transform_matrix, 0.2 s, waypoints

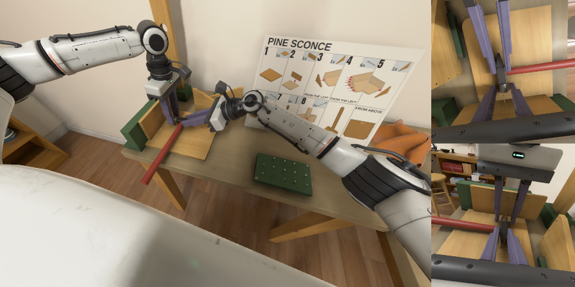R 484 265 37, -5 87 -48, 100 6 0, 21. L 482 324 37, 0 4 -100, -100 -6 0, 35. Base. Head 20 52. Camera 141 26 416, 58 21 -79, 34 -94 0
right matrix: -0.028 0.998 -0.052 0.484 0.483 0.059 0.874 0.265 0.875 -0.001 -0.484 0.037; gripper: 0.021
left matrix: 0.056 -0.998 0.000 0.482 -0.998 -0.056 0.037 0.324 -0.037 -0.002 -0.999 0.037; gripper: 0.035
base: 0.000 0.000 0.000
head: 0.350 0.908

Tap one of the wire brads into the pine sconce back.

right matrix: -0.021 0.998 -0.056 0.485 0.480 0.059 0.875 0.186 0.877 -0.009 -0.481 0.073; gripper: 0.000
left matrix: 0.053 -0.999 0.001 0.481 -0.998 -0.053 0.034 0.307 -0.034 -0.002 -0.999 0.100
base: 0.000 0.000 0.001
head: 0.348 0.908
